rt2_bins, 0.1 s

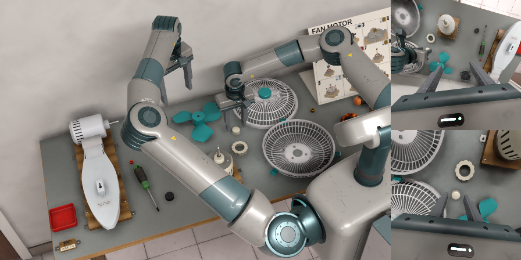R 660 12 42, 0 0 -100, 21 98 0, 50. L 681 217 314, 0 0 -100, -15 99 0, 86. Base. Camera -420 647 1502, 60 -26 -76, -48 -87 -8

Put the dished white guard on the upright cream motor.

0 118 117 134 132 126 128 156 122 117 114 128 128 154 95 128 128 128
